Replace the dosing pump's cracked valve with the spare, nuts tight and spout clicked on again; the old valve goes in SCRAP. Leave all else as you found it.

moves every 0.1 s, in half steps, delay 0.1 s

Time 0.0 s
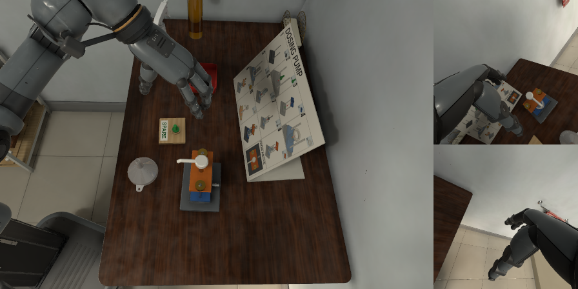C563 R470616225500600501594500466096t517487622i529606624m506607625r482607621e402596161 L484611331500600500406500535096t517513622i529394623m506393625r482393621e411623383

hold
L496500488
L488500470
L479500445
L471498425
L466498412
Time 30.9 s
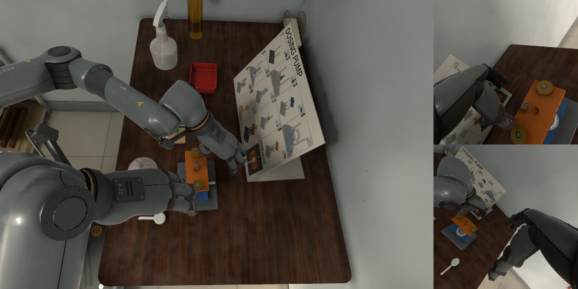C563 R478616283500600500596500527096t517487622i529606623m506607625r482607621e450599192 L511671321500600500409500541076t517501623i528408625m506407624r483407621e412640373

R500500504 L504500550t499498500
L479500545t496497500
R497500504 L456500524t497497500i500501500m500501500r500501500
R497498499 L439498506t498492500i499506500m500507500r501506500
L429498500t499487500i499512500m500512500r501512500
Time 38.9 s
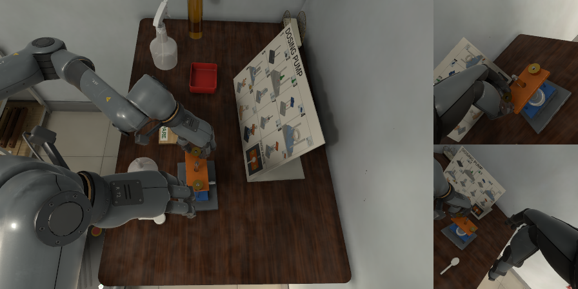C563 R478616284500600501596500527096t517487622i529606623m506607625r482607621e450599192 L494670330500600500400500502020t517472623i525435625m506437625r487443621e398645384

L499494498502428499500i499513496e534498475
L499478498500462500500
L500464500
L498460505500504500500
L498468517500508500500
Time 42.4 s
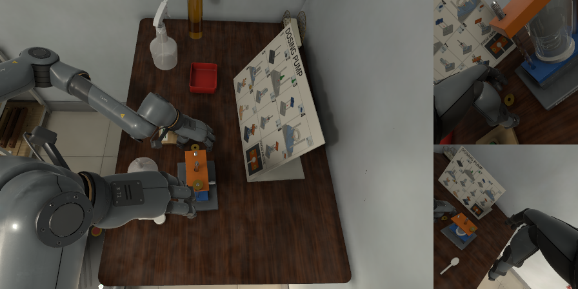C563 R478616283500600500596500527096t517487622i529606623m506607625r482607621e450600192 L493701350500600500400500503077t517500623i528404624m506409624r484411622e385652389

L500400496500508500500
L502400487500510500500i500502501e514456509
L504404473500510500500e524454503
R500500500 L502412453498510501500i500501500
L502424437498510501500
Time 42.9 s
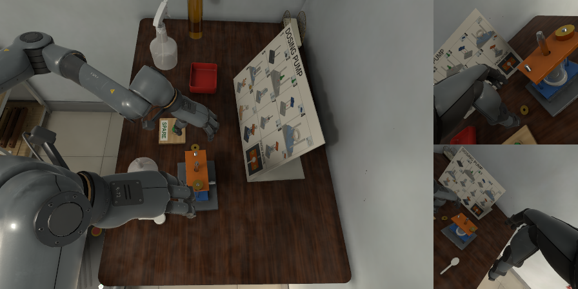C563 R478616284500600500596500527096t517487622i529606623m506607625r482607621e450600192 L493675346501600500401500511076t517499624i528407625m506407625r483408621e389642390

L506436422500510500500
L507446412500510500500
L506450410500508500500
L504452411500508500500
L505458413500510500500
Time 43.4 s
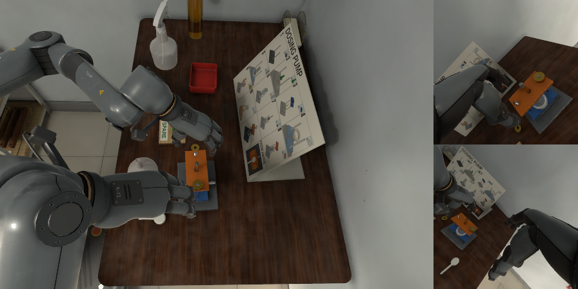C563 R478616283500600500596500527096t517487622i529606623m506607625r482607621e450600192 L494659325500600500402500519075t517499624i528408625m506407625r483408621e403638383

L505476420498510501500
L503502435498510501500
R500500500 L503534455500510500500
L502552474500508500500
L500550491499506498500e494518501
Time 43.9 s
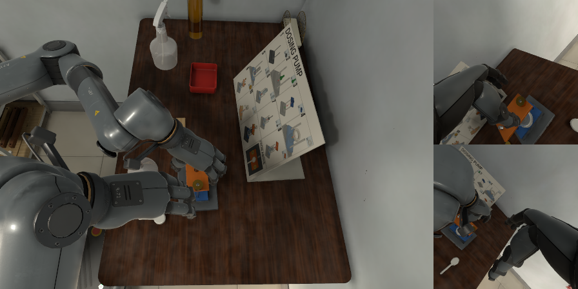C563 R478616283500600501596500527096t517487622i529606623m506607625r482607621e450600192 L495661307500600500404500529075t517499624i528408625m506407625r483408621e410639376

L499536498499504498500
hold
L500504500
L500500500
hold
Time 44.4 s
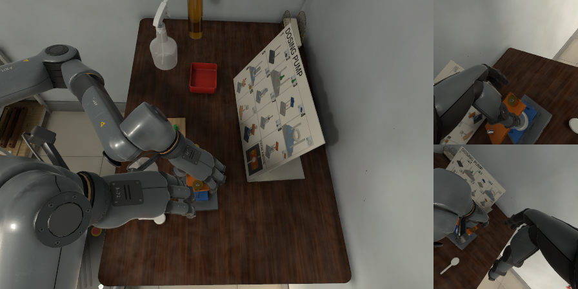C563 R478616283500600501596500527096t517487622i529606623m506607625r482607621e450600192 L495665307501600500405501531075t517499624i528408625m506407625r483408621e408641377

L509508500
L531528503500496500500
L543538500
L531524481
L517506464
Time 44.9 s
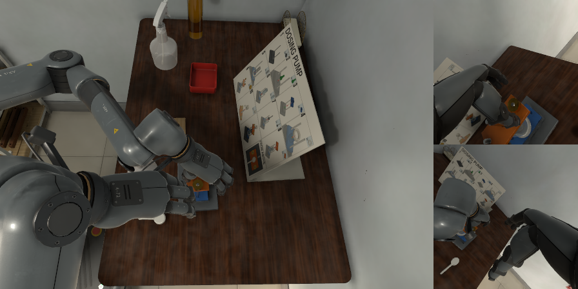C563 R478616284500600500596500527096t517487622i529606623m506607625r482607621e450600192 L502671305500600500404500529075t517499624i528408625m506407625r483408621e412643373

L518496458502498499500
L531496465
L544500490t500495500
L544502517
L526500543t498496500
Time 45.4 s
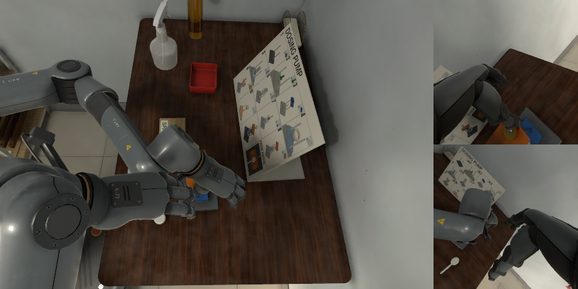C563 R478616283500600501596500527096t517487622i529606623m506607625r482607621e450599192 L510671299500600500404500528076t521500623i528408625m506407625r483408621e418641364

L501498556499500498500t495497500
R498500505 L471502547t494500500
L453504523t494506500e469504539
L451506490t497510500
L466500462t500511500
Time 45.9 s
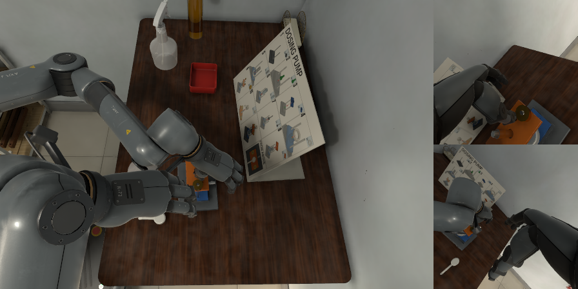C563 R478616284500600500596500527096t517487622i529606623m506607625r482607621e451599192 L504671307501600500404501528070t512494624i528408625m506407625r483408621e412642372

R499498494 L494500447t504508499
L522498452t505503500
L542500477t506497501
R503502501 L546500509t503494501
L533502539t501492501
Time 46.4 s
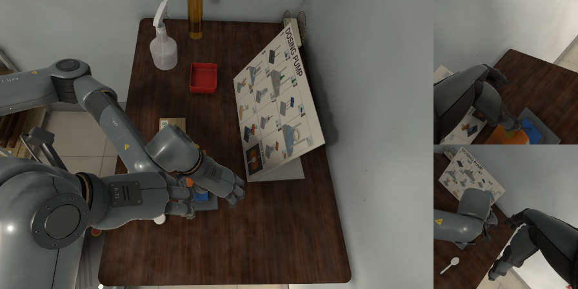C563 R478616283500600501596500527096t517487622i529606623m506607625r482607621e450599192 L509670299500600500404500528083t521507623i528408625m506407625r483408621e418641365

L509502554t496491501
L480504556t493493501
R499500507 L458508536t490500500
L448510505t491510499
L456512474t494517499
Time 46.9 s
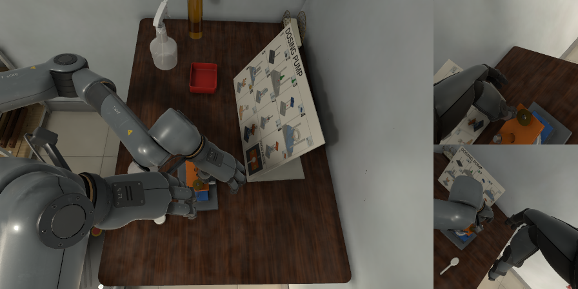C563 R478616284500600500596500527096t517487622i529606623m506607625r482607621e450599192 L505670308501600500404501527062t513486624i528408625m506407625r483408621e413642371

L482506450t501518499
R501498493 L512502443500502500500t505511499e527492470
L538500466t507503500
R503502496 L549500494t507496501
L540500528t502493501
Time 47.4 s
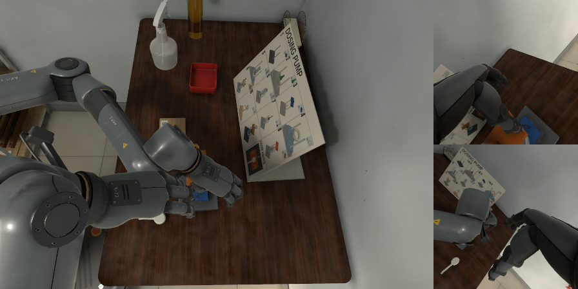C563 R478616283500600501596500527096t517487622i529606623m506607625r482607621e450600192 L508670298500600500404500528084t520508622i528408625m506407625r483408621e418641365

L517502552t498492501
L487504559t493492501
R500500509 L463508550t488498500
R499498510 L449510519t489507499
R497498506 L452512487t491518499
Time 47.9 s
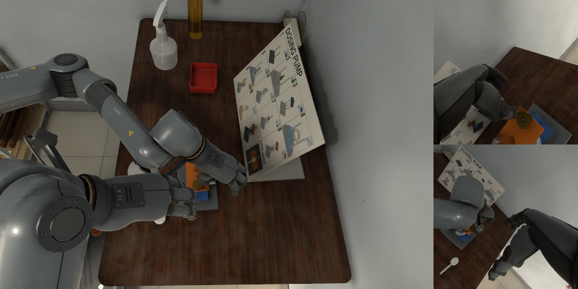C563 R478616284500600501596500527096t517487622i529606623m506607625r482607621e450600192 L506669308501600500404500528060t514484623i528408625m506407625r483408621e413641371

L474510455t498520499
R498498492 L504504444t503514499
R501500490 L534500459t505506499
R503502494 L549498485t506499500
L545498521t503494501
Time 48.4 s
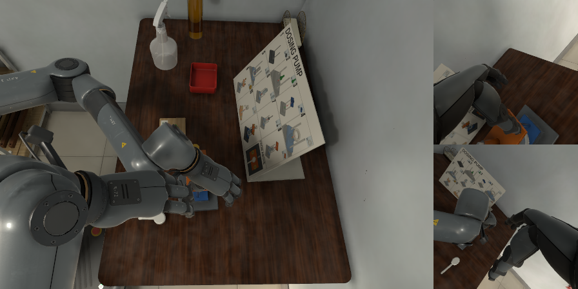C563 R477616283500600501596500527096t517487622i529606623m506607625r482607621e450600192 L508670298500600500404500528086t519510622i528408625m506407625r483408621e418642365

L525500546t499492501
R501500506 L493502558t494492501
R499500510 L469506556t492495501e467504545
L450510529t489504500e466504543
R497498506 L449512498t489515499
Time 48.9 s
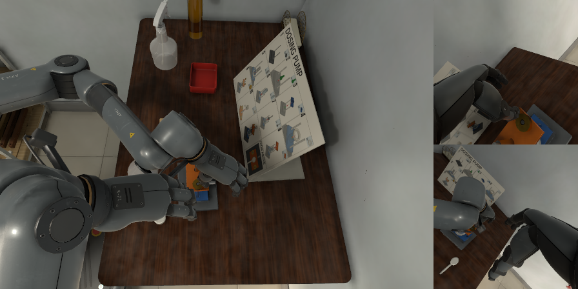C563 R478616284500600501596500527096t517487622i529606623m506607625r482607621e450599192 L506669307501600500404501527056t515480623i528408625m506407625r483408621e414641371

R496498502 L465514464t492525499
L491510446t500525498
R501500490 L524502448t506514499
R503500489 L545498474t508505500
L548498508t507496501
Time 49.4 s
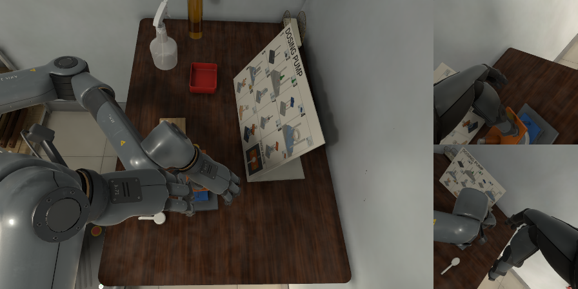C563 R477616283500600501596500528096t517487622i529606623m506607625r482607621e450600192 L507670299500600500404500528090t516514621i528408625m506407625r483408621e417641366

L533500539t501491502
R501502506 L502502558t496490501
L476504561t493491501
R499500512 L455510543t485497500
R499500512 L449514511t488509499
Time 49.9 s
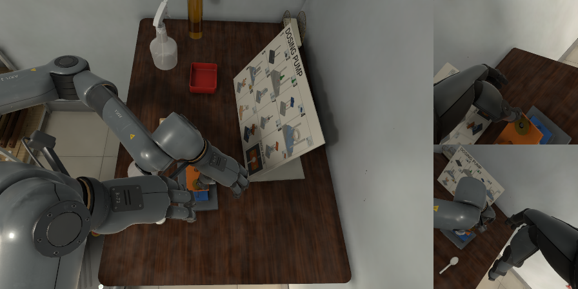C563 R478616283500600501596500527096t517487622i529606623m506607625r482607621e450599192 L508668306501600500404501527056t523480623i528408625m506407625r483408621e415641370

R497498506 L461516478501502502500t489520499
L482516458t492530500
R496498497 L508516452t497536500
R498498492 L527516470t501538499
L535518506t504534497e512492484
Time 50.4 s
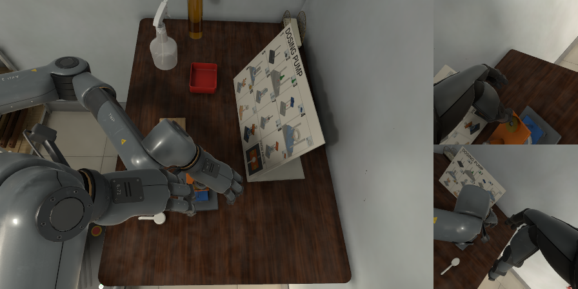C563 R478616283500600501596500527096t517487622i529606623m506607625r482607621e450599193 L508668299500600500404500528067t510491623i528408625m506407625r483408621e418641365

R501500502 L526516536t506526496
L503514555t505518496
L475514555t501514496
R497500506 L452516537t496513496
R497498506 L433518518t495507499i500504500m500504500r500503500
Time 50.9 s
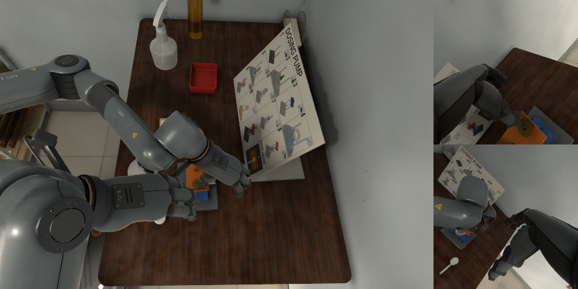C563 R478616283499600501596500527096t517487622i529606623m506607625r482607621e450599192 L507667307501600500404501527065t518489622i528408625m506407625r483408621e415640370

L418520504t496503501i499510500m500510500r501509500
L425514491t502493502i499512500m500512500r501511500
R500498496 L461498491t500488501i499511500m500512500r501511500
Lt500491500i500505500m500505500r500504500
R503502496 L500502496501502502500t500501500i500501500m500501500r500504500
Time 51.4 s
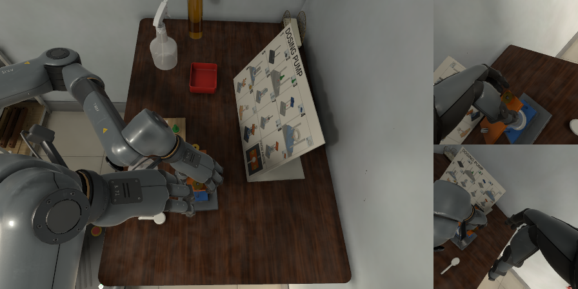C563 R478616283500600501596500528096t517487622i529606623m506607625r482607621e450599192 L495670306501600500404501527050t517488624i526421625m506421625r484420621e408643376

Lt500497500i500505500m500503500
R498500501 Lt500498500i500502500m500502500
L499498503t500495500
R498500501 Li500502500m500501500r500504500
Lt500499500i500501500m500501500r500502500
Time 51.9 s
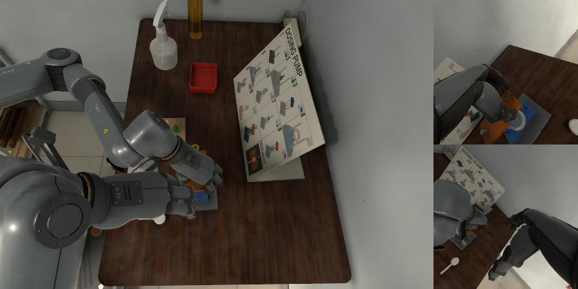C563 R478616283500600501596500527096t517487622i529606623m506607625r482607621e450599192 L495670306500600500404500529045t517485624i526424625m506423625r485423621e408643376

L500502500t500495500i499507500m500507500r501507499
Lt500490500i499511500m500512500r501511499
Lt500488500i499512500m500512500r501513500
Lt500489500m500512500r501511500
R501500502 Lt500490500i499506500m500505500r500505500
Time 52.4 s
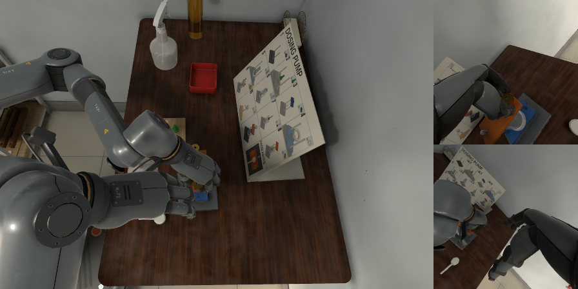C563 R478616283500600501596500527096t517487622i529606623m506607625r482607621e450599192 L495670306500600500404500529022t517474624i525436625m506436625r486438621e408643376

L498500501t500498499i500503499m500501499r500505500
Lt501491497i499507498m500502498
Lt501484495i499510496m500505497
hold
Lt501490497i499508497m500504498
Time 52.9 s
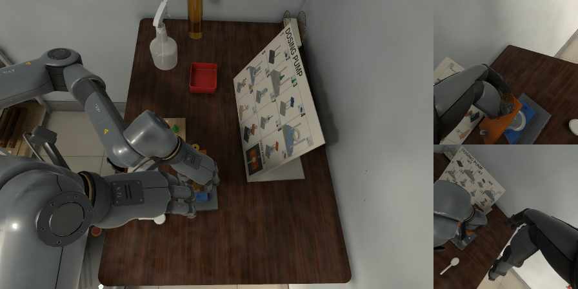C563 R478616284500600501596500527096t517487622i529606623m506607625r482607621e450599192 L495670306500600500404500529020t517472623i525437625m506435625r486442621e408643376

hold
hold
hold
L498498501500472500500
L498498501500446500500t501489497
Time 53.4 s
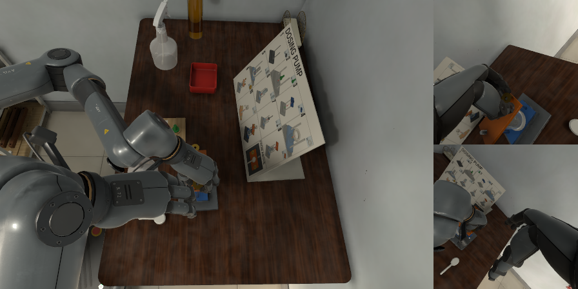C563 R478616284500600501596500527096t517487622i529606623m506607625r482607621e450599192 L495670306500600500402500521020t517472623i525436625m506435624r486442621e409643375

L500498500501434497500t501487496i499510497m500505498
L500496500501438497500t502485496i499511497m500506498
L502482499502462499500t502483495i499513496m500507498
L510466497e518476488
L526454493500506500500t501485496i499511497r500501500
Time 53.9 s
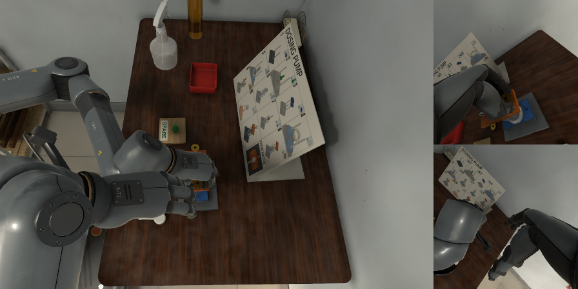C563 R478616284500600501596500527096t517487622i529606623m506607625r482607621e450599192 L496667306500600500402500480020t517472623i525437625m506435624r486442621e414643369

R499500498 L543456491498514501500t501488497i499509497m500506498
L556482506500516500500
L561512528500516500500t502487497
L564538547500516500500t502484496i499510497
R500502504t500502501i500498501m500497500r500497500 L568552559499518498500t502482495i499511497m500506498
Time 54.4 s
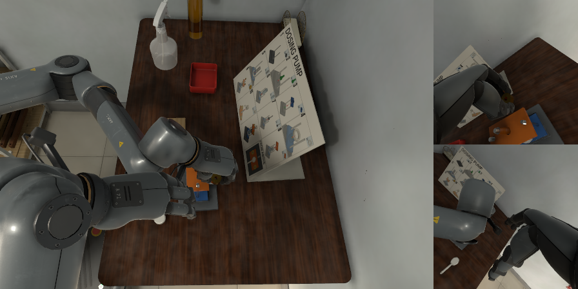C563 R478616283500600501596500527096t517487622i529606623m506607625r482607621e450600192 L511665310499600500400499494020t517473623i525437624m506436624r487443621e418639366

R506514515500502500500t500508502i499492501m500492500r501492500 L565560565499520498500t502481494
R513532529500506500500t500511501i499489501m500488500r501488500 L559560571499522498500i499512496m500507497
R522552549500510500500t500510501i499489500m500488500r501489500 L536564578499522498500
R528566564500512500500t500512500i499489500m500488500r501488500 L510566586499522498500e475516529
R531572574500512500500t500512500i499488500m500488500r501488500 L481564592500522500500e459516547
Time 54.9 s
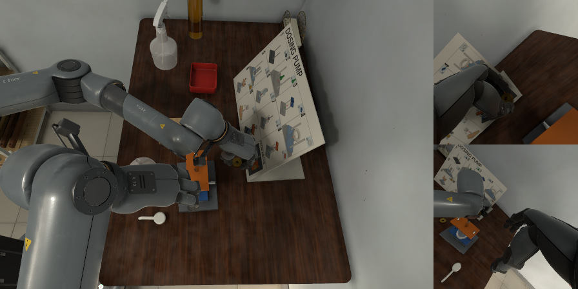C563 R483628295499600500598501520072t517502624i528590625m506591625r484590621e455602201 L523683331500600500401500516019t516472623i525438625m506435624r487443621e416643368

R529572575499512498500t500512500i499488500m500488500r501488500 L460558590500520500500e448518555
R530574572499512498500t500512500i499488500m500488500r501488500 L449552582500520500500
R531572570501514497500t500511500i499488500m500488500r501488500 L445548580500520500500t502488497i499508497m500506498
R532572567501514497500t500510500i500495500m500490500r501494500 L450546572500518500500
R530566563501512497500t500508500i500495500m500495500r500495500 L456546562500516500500
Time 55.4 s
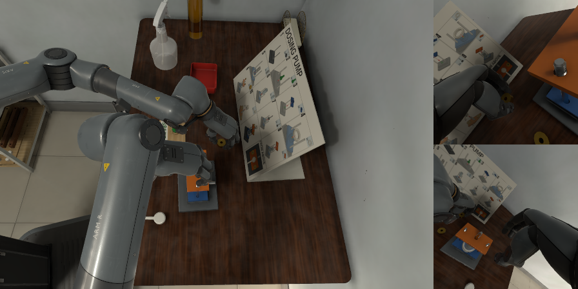C563 R491646313499600500600501509040t517518624i526574625m506574625r485575621e459608221 L511696351500600500405500532020t517473623i525437624m506436624r487443621e401647381

R522550549502508499500t500502500i500497500m500497500r500497500 L472546540500512500500t502487497
R514532531502506499500t500499500i500499500m500499500 L485548519500510500500
R507514512t500504499i500497499m500497499 L495540503
Rt500502500i500499500m500499500 L497530499t502490498i500506499m500504499
Rt500507499i500496500m500498500 L499516498t500497500i500502500m500501500
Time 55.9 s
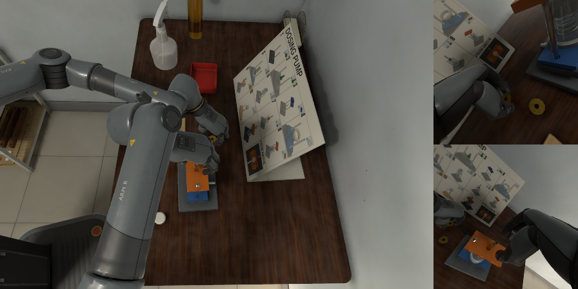C563 R494654320500600500600500504031t517523623i526571624m506570624r485572621e459611230 L507707357501600500408501538020t517473623i525437624m506436624r487443621e397651382

Rt501513497i499492499m500497499 Lt500501500i500499500m500499500r500499500
Rt500499500i500501500m500501500 L501502502t500501500m500498500r500498500
R501500502i500503500 L499502503t500501500i500498500m500498500r500497500
Lt500502500i500497500m500497500r500497500
Lt500505500i501492500m500494500r499493500
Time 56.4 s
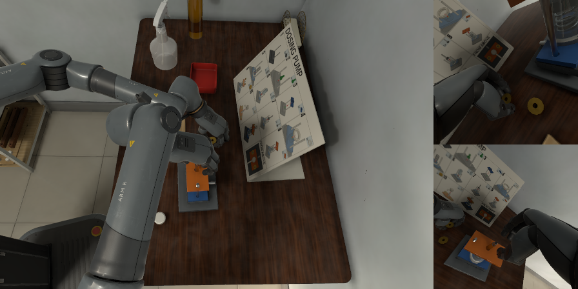C563 R494654320500600500600500504031t517524623i526571624m506571624r485572621e459611230 L507707357501600500408501538025t517475624i525436625m506433625r486440621e397651382

R498500501 Lt500511500i501485500m500490500r499488500
L500502500t500512500i501485500m500491500r499488500
Lt500511500i501487500r499488500
Lt500501500i501492500m500497500
Lt500497500m500498500
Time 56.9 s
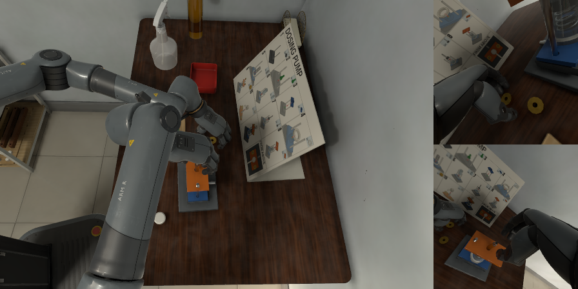C563 R494654321500600500600500504032t517523623i526571624m506571624r485572621e459611230 L507708357501600500408501538051t517488624i527419624m506424624r485424621e397651382

R502500499 L502502499i500498500m500498500
Lt500495500i500498500m500499500
Lt500488499i500506500m500503500
Lt501480497i499511500m500506499
Lt501479496i499513499m500506499
R500502500 Lt501491498m500503499
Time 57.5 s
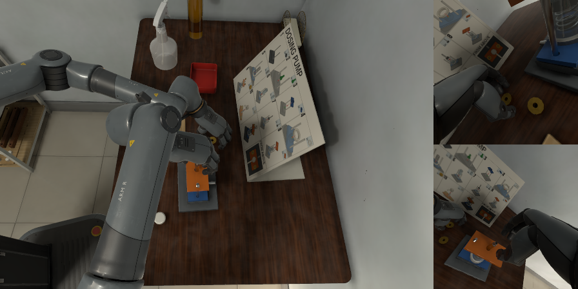C563 R494654321500600500600500504032t517523623i526571624m506571624r485572621e459611230 L507707357501600500408501538031t517472622i526423625m506427624r485423621e397651382

R501512506500496500500 Lt499515502i500498500m500495501
R504524512498494501500 Lt499520503i501494501
R505520509 Li501493501m500495501
R502508504500498500500 Li500494501
Lm500499500
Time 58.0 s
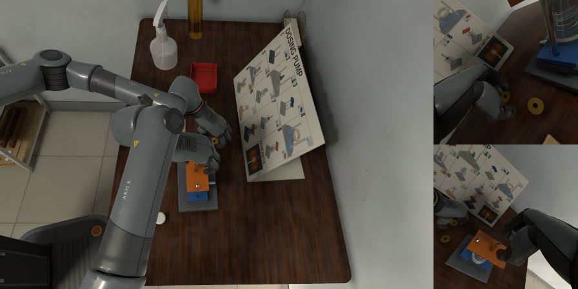C563 R495658322500600499600500507032t517523623i526571624m506571624r485572621e459613231 L507707357501600500408501538044t517484624i526423625m506423625r485423621e397651382

hold
L500500500t500499500m500501500
Lt500498500
hold
Li500499500
R500500500
Li500501500
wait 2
R501514502
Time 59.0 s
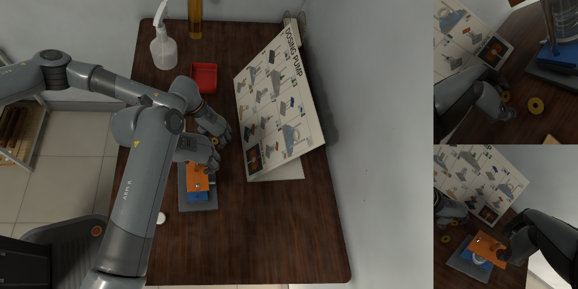C563 R495658322500600500600500507032t517523623i526571624m506571624r485572621e459613231 L507707357501600500408501538045t517484624i526422625m506423625r485423621e397651382

R503534505500498500500t500501500m500499500r500498500 Li500501500
R503540505500496500500t500505500i500496500m500495500r500495500
R499532503r500495500
R498518501i500496500m500495500r500494500 Li500501500
R500508500t500503500i500496500m500495500r500494500
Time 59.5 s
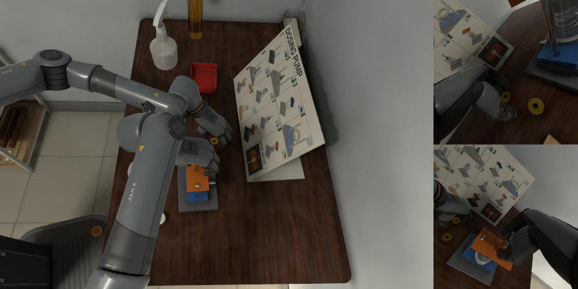C563 R495665323500600500600500509024t517527623i525568624m506567624r486567621e460616231 L507707357501600500408501538045t517484624i526422625m506423625r485423621e397651382

Rt500503500i500496500m500495500r500495500
Rt500503500i500496500m500495500r501494500
Rt500504500i500496500m500495500r501494500 Li500501499
Rt500504500i500496500m500495500r501494500
Rt500504500i500496500m500495500r501494500
